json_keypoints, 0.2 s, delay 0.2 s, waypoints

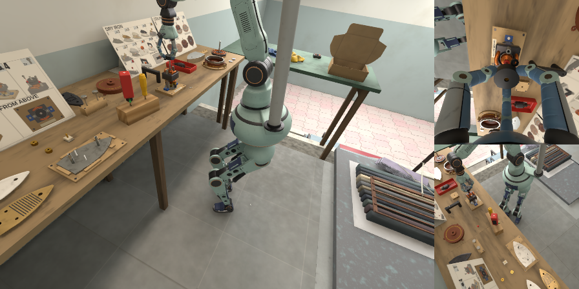R 414 -191 1021, 0 1 -100, 70 -71 -1, 40, tips 0 -27 147, 24 13 146, -25 15 147. Base. Camera 193 950 1412, -7 -75 -66, -99 0 10
{"arm": {"points": [413.6, -192.8, 1141.4, 392.7, -170.2, 1021.7, 434.5, -212.7, 1021.2], "thumb": [0.0, -27.4, 146.5], "index": [23.7, 13.5, 146.2], "middle": [-24.8, 14.5, 146.5]}, "base": [0.0, 0.0, 0.000]}

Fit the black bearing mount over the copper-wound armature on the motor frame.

{"arm": {"points": [414.3, -190.0, 1125.2, 398.2, -173.5, 1005.4, 429.4, -205.4, 1005.1], "thumb": [0.0, -11.5, 140.5], "index": [5.7, 2.5, 137.2], "middle": [-5.8, 0.5, 137.5]}, "base": [-0.3, 0.3, 0.000]}
